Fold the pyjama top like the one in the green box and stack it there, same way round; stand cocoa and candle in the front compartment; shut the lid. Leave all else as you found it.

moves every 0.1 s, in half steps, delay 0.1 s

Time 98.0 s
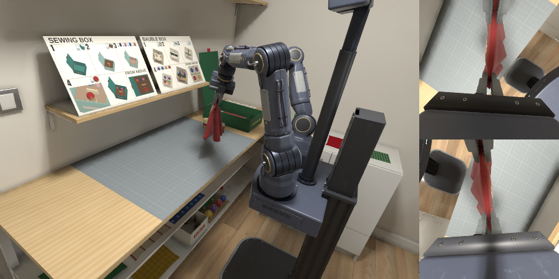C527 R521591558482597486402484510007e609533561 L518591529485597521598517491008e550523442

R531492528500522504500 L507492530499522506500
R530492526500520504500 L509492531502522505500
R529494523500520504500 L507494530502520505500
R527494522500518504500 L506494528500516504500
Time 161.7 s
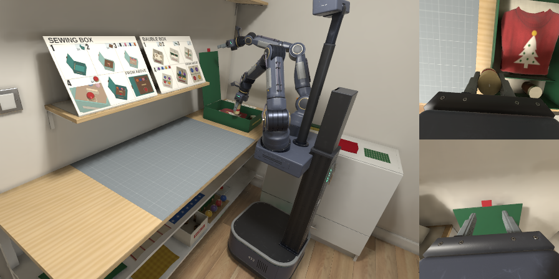C527 R526542709421534551554500584059e644532647 L563634643481597512554500584041e589532573

L542498514
L541498516
L543498517
L541498516
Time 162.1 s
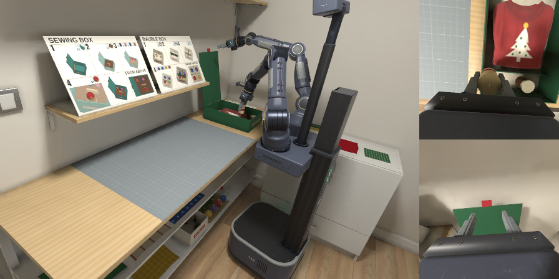C527 R526542709421534551554500584059e644532647 L571634647481597512554500584041e594533575

L539498515
L535498515
L533500514
L527502513
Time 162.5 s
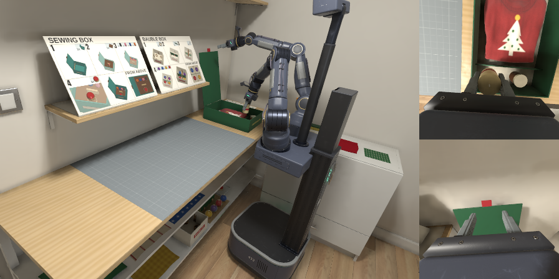C527 R526542709421534551554500584059e644532647 L579634651481597512554500584041e598534578

L525508512
L522510511
L521508508
L517508506
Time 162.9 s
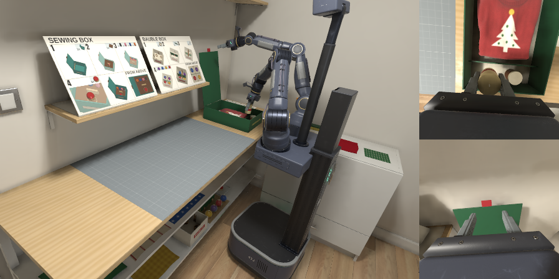C527 R526542709421534551554500584059e644532647 L584636654481597512554500584041e601537580

L515506505
hold
hold
L499498497
